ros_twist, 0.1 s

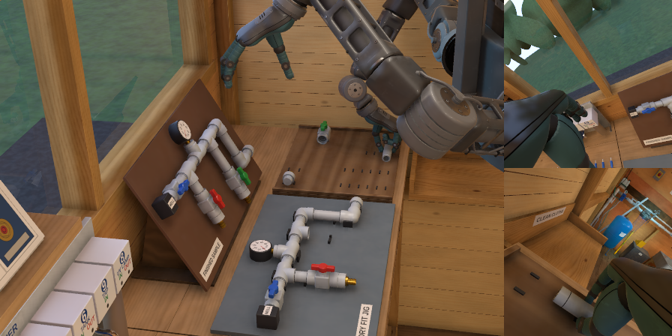R 135 -501 32, 0 0 -100, -95 32 0, 10, tips 16 29 124, 16 64 125, 6 43 73, -10 40 65. L 565 143 553, 0 0 -100, -100 0 0, 96, tips 15 12 123, 21 -106 124, 4 -106 125, -13 -107 122. Base. Camera 686 1536 1107, -6 -88 -47, -99 10 -5

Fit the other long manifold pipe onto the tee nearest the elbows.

right_twist: {linear: {x: 0.001, y: 0.000, z: 0.076}, angular: {x: 0.00, y: 0.00, z: 0.00}}
right_gripper: {position: 0.000}
right_thumb: {thumb_x: 0.000, thumb_y: 0.000, thumb_z: 0.000}
right_index: {index_x: 0.000, index_y: 0.000, index_z: 0.000}
right_middle: {middle_x: 0.000, middle_y: 0.001, middle_z: -0.018}
right_ring: {ring_x: 0.000, ring_y: 0.000, ring_z: -0.015}
left_twist: {linear: {x: 0.000, y: 0.000, z: 0.000}, angular: {x: 0.00, y: 0.00, z: 0.00}}
left_gripper: {position: 0.096}
left_thumb: {thumb_x: 0.000, thumb_y: 0.000, thumb_z: 0.000}
left_index: {index_x: 0.000, index_y: 0.000, index_z: 0.000}
left_middle: {middle_x: 0.000, middle_y: 0.000, middle_z: 0.000}
left_ring: {ring_x: 0.000, ring_y: 0.000, ring_z: 0.000}
cmd_vel: {linear: {x: 0.000, y: 0.000}, angular: {z: 0.00}}
